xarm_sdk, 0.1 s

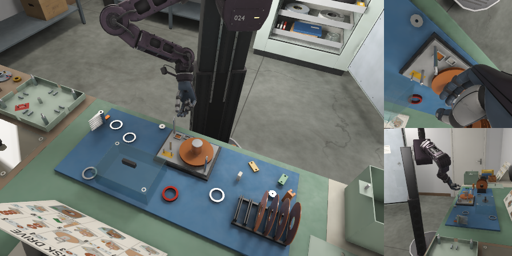R 308 -261 171, 90 -38 -21, -2 44 -90, 12, tips 12 27 104, 19 52 105, 6 52 105, -8 33 56, -18 33 50. Base. Camera 944 -337 799, -66 13 -74, 14 99 5
arm.set_servo_cartesian([307.6, -261.0, 170.6, -103.0, 22.8, -117.7])
arm.set_gripper_position(131)
arm.move_thumb(12.2, 26.8, 104.2)
arm.move_index(19.4, 51.6, 105.0)
arm.move_middle(5.8, 52.0, 105.5)
arm.move_ring(-8.0, 33.4, 55.6)
arm.move_little(-18.0, 33.0, 50.3)
base.move(0.0, 0.0, 0.0)

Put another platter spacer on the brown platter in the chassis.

arm.set_servo_cartesian([305.5, -278.2, 168.5, -109.3, 30.0, -134.1])
arm.set_gripper_position(128)
arm.move_thumb(11.4, 26.1, 103.9)
arm.move_index(19.4, 51.4, 105.0)
arm.move_middle(5.8, 51.9, 105.5)
arm.move_little(-17.5, 32.9, 50.1)
base.move(0.0, 0.1, 0.0)
